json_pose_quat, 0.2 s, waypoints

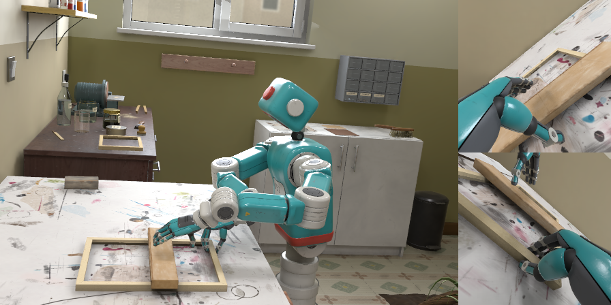R 340 189 13, 25 29 -92, 97 -8 24, 11, tips 10 17 82, 13 37 83, 3 37 83, -8 36 81, -18 37 72. L 452 277 70, 12 -36 -93, -98 10 -16, 63, tips 10 12 79, 13 -74 80, 3 -74 81, -8 -74 78, -18 -72 65. Camera 675 1433 551, -27 -94 -21, -96 26 9
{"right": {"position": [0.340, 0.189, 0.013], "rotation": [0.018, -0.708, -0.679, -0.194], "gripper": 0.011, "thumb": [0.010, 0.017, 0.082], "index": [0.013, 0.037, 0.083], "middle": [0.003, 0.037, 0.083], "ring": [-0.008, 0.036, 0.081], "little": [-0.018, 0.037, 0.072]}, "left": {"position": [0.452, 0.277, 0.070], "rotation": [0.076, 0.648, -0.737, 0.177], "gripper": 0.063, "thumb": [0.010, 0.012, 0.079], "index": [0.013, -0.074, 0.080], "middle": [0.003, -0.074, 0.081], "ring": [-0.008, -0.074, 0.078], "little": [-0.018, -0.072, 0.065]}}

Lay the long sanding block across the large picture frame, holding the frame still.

{"right": {"position": [0.340, 0.189, 0.012], "rotation": [0.017, -0.709, -0.678, -0.194], "gripper": 0.000, "thumb": [0.010, 0.034, 0.077], "index": [0.013, 0.029, 0.079], "middle": [0.003, 0.034, 0.082], "ring": [-0.008, 0.034, 0.080], "little": [-0.017, 0.034, 0.071]}, "left": {"position": [0.420, 0.288, 0.093], "rotation": [0.077, 0.648, -0.737, 0.177], "little": [-0.018, -0.073, 0.064]}}
